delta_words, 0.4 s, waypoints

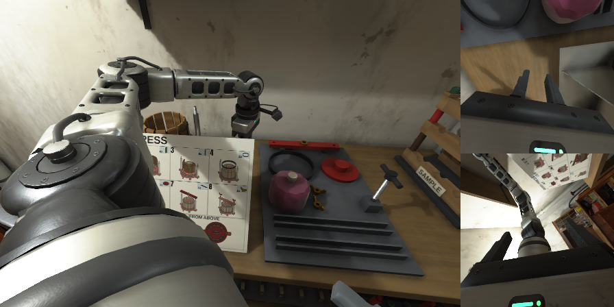R 75 250 34, -73 -11 68, -41 86 -30, 110. L 49 378 511, 0 100 -1, -44 -1 -90, 32. Base. Head 57 38. Camera 524, 0 61 79, 100 0 0

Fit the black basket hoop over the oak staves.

L right 91 down 54 away 17 cw 32 B500500500
